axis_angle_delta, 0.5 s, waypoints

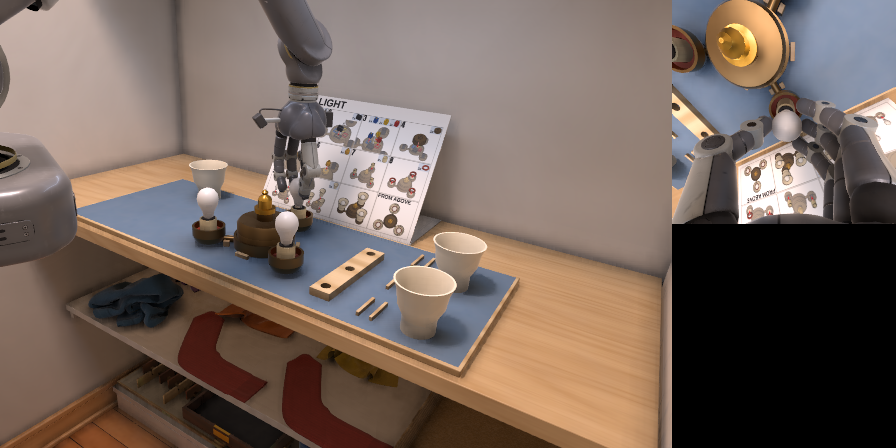R 630 190 118, 0 0 -100, 21 98 0, 37, tips 0 -27 175, 30 24 177, 0 33 179, -30 24 177. Base. Camera 77 -645 440, 57 73 -38, 80 -60 6

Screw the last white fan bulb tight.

position: -0.2 0.2 0.0; rotation: 0.00 -0.01 -1.00 63.6; gripper: 2.2; thumb: 0.0 0.9 -0.3; index: 0.0 -0.1 0.0; middle: 0.0 -1.0 -0.2; ring: 0.0 -0.1 0.0
base: 0.0 0.0 0.0
